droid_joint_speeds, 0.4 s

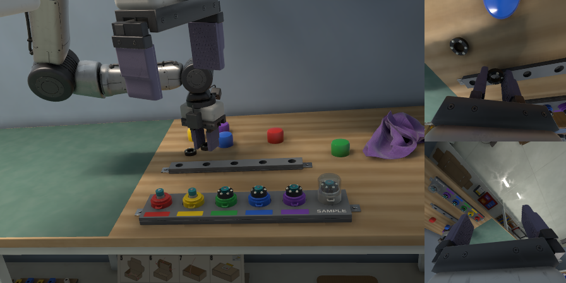R joints 79 11 -83 101 80 -97 89, 446 50 382, 0 0 -100, 0 -100 0, 94. L joints -34 5 40 112 25 -88 61, 113 481 54, 0 0 -100, 100 8 0, 29. Torso joints 551. Base. Camera 752 -289 500, -57 71 -41, 80 58 -11

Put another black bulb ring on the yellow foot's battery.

[0.00, 0.00, 0.00, 0.00, 0.00, 0.00, 0.00, 0.00, 0.09, -0.23, -0.34, 0.43, -0.37, -0.28, 0.36, 0.72, 0.000, 0.000, 0.000, 0.000]
